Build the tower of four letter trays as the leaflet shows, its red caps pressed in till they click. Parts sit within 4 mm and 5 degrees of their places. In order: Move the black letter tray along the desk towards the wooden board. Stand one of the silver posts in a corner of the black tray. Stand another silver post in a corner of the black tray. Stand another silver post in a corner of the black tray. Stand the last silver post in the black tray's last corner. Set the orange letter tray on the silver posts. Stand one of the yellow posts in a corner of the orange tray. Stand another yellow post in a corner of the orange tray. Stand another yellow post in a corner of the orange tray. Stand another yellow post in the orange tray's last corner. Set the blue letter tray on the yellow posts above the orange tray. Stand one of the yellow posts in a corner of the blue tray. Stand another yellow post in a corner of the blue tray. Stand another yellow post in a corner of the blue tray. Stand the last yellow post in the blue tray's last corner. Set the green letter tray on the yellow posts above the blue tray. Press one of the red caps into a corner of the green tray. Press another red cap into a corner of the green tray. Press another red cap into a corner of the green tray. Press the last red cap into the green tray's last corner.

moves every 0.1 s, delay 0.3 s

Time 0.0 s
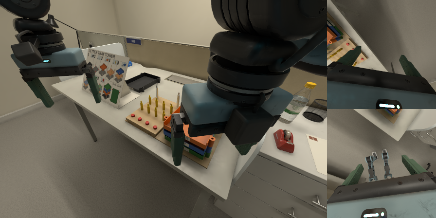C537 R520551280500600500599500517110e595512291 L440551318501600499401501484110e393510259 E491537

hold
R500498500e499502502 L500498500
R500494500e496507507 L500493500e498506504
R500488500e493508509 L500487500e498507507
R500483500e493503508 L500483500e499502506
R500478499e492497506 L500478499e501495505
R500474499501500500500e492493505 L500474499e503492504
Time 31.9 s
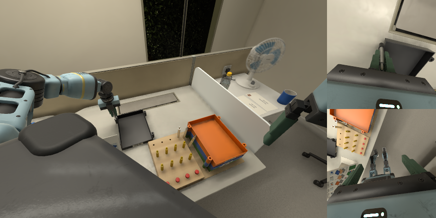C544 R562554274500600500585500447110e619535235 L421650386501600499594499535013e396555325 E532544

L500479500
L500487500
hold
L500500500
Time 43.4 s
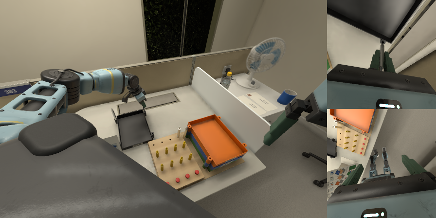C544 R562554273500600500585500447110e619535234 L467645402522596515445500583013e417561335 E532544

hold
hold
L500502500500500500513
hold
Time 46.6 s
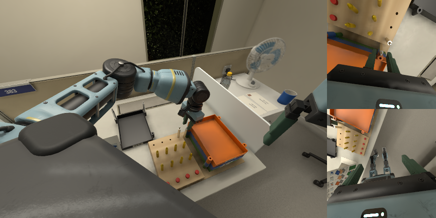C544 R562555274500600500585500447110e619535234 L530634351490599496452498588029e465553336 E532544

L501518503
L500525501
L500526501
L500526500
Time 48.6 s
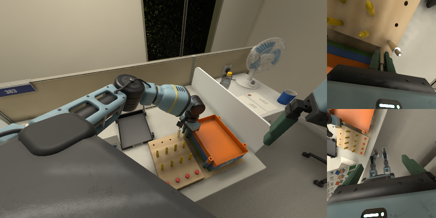C544 R562554273500600500585500447110e619535234 L530654352490599496453499588014e470565333 E532544

L500477499
L500478499
L500477500
L500478500e498485502
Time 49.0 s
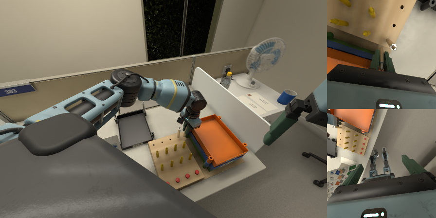C544 R562554273500600500585500447110e619535234 L530646352490599496452499588013e468561335 E532544

L500477499
L499475499
L495472499499501500500
L483470498499505500500
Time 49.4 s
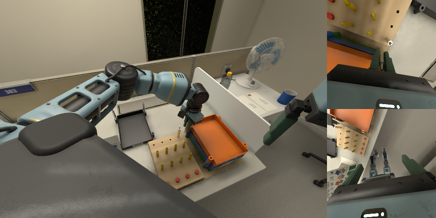C544 R562555274500600500585500447110e619535234 L530636352490599496452499588013e466556336 E532544

L468473497500509499500
L457487496500512499500e454486507
L452503495499514499500e451494504
L450512494499515499500e450501500
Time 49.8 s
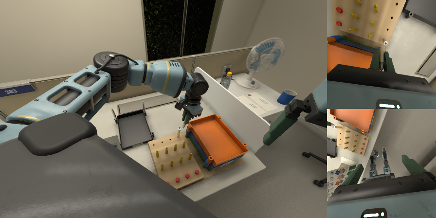C544 R562555274500600500585500447110e619535234 L525624351490599496457500590013e460549338 E532544

L450512495500515499500e450502497
L450513494500515499500e451503494
L449514494499515499500e451505491
L450512495500515498500e451503487
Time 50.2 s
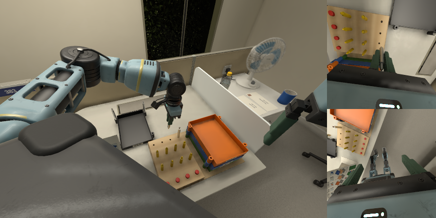C544 R562554273500600500585500447110e619535234 L506624349492600497474501597013e439545339 E532544

L450513494500515499500
L450513494500515499500
L450513494499515499500
L449514494499515499500
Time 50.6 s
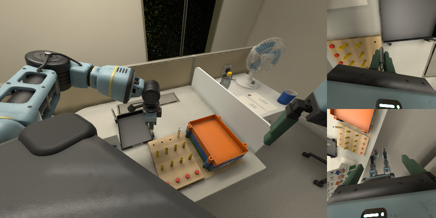C544 R562554273500600500585500447110e619535234 L484629346495600499497501600013e417547335 E532544

L450513494500515499500
L450513494500515499500
L451512494500514499500
L459510495500512499500
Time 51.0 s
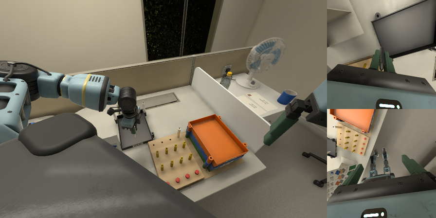C544 R562554273500600500585500447110e619535234 L459636343497600499523501597013e396549325 E532544

L469508496500509499500
L483505498499505500500
hold
L500500501500500500500
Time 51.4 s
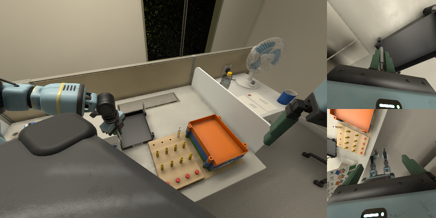C544 R562554273500600500585500447110e619535234 L441640341500600500542500591013e380551311 E532544

hold
L500501499
L500506499
L501512499
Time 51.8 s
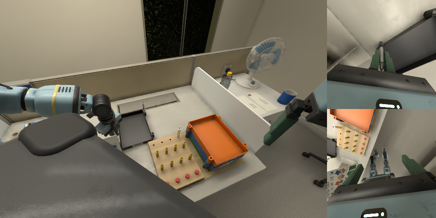C544 R562554273500600500585500447110e619535234 L437641340500600500544500590013e378551308 E532544

L501515500
L500514500
L500508500
L500503500
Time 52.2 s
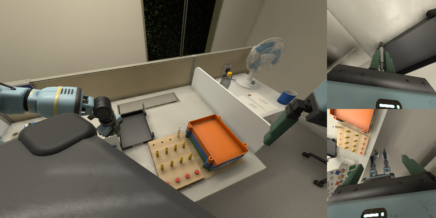C544 R562554273500600500585500447110e619535234 L438644340500600500544500590013e379552309 E532544

L500500500501501500500
hold
L500500500500500500500
hold
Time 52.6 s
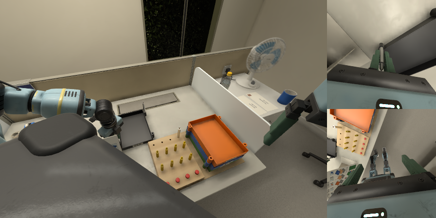C544 R562554273500600500585500447110e619535234 L438648340500600500544500590013e380552311 E532544

hold
L500502500
L500504500
hold
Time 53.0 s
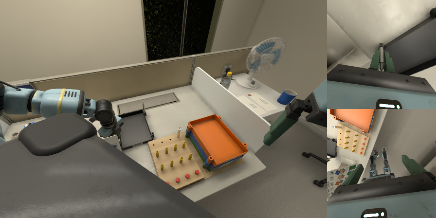C544 R562554273500600500585500447110e619535234 L438648340500600500545500590013e380552311 E532544

L500502500
hold
hold
L500502500500500500513
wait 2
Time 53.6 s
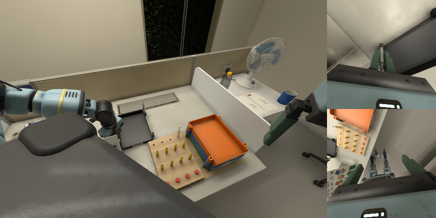C544 R562554273500600500585500447110e619535234 L438649340500600500545500590013e380553311 E532544

hold
L500494500
L500482500
L501469500500500500503
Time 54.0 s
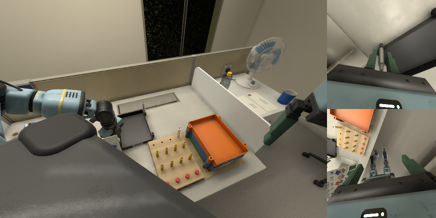C544 R562554273500600500585500447110e619535234 L438649340500600500545500590026e380553311 E532544

L502458500
L512458501500503500500
L529467504500508500500
L543480506500511500500
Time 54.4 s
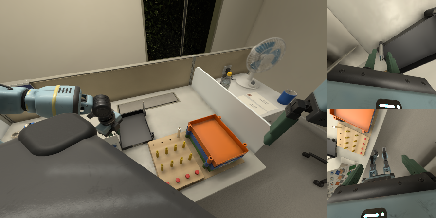C544 R562554273500600500585500447110e619535234 L438639340500600500545500589029e378552308 E532544

L549493508499512500500e535493537
L551500508500513500500e542492538
L552502507500514500500
L552503506500514500500
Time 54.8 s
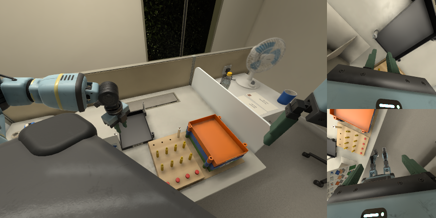C544 R562554273500600500585500447110e619535234 L449627342500600501553499584029e382550313 E532544

L552502507500513500500
L552501508500513499500
L552502507500513499500e548499519
L551502506500513500500e550499516
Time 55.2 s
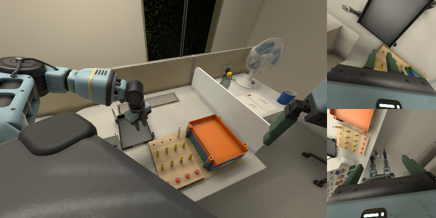C544 R562555274500600500585500447110e619535234 L474629345499600500571500570029e401548329 E532544

L551501507500513500500e550501512
L551502507500513499500e549503508
L551503507501513499500
L544505506501512500500
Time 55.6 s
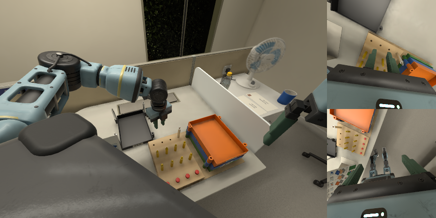C544 R562555274500600500585500447110e619535234 L497629349500600500584500554029e423548337 E532544

L533510504500509500500
L520510503500505499500
L508505502
hold
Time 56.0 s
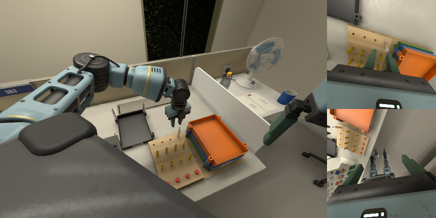C544 R562555274500600500585500447110e619535234 L517631351500600500593500538029e444550340 E532544

L500500500
hold
L500506500
L499516501
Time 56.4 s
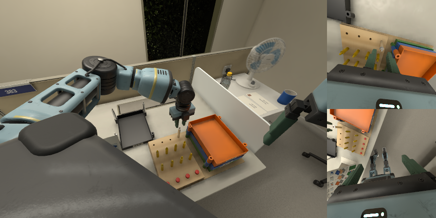C544 R562555274500600500585500447110e619535234 L521633352501600500594499535029e450552339 E532544

L499526502
L500533501e508515498
L500533500
L500529500
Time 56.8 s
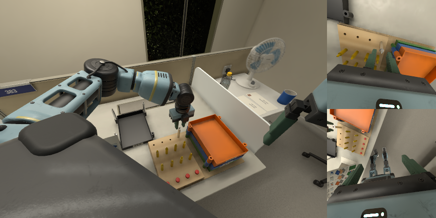C544 R562555274500600500585500447110e619535234 L521638352501600500594499535029e450554339 E532544

L500521500
L500512500
L500505500
hold
